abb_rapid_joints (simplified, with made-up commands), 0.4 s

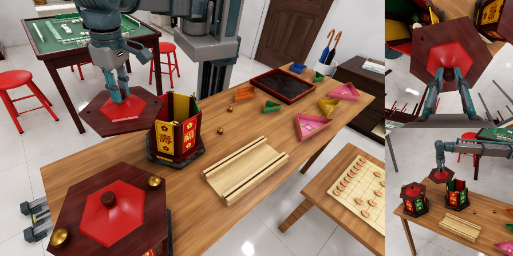R joints -53 103 216 213 0 -103 -84, 571 694 284, 0 0 -100, 68 73 0, 22. Torso joints 605. Base. Camera 574 1157 577, -31 -65 -69, -92 39 5
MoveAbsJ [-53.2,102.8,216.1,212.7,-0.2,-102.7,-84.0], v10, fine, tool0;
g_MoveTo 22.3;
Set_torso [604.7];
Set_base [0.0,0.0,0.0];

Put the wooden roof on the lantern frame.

MoveAbsJ [-60.0,105.0,176.4,173.1,-0.1,-105.1,-96.9], v400, fine, tool0;
g_MoveTo 0.0;
Set_base [-0.1,0.0,0.0];
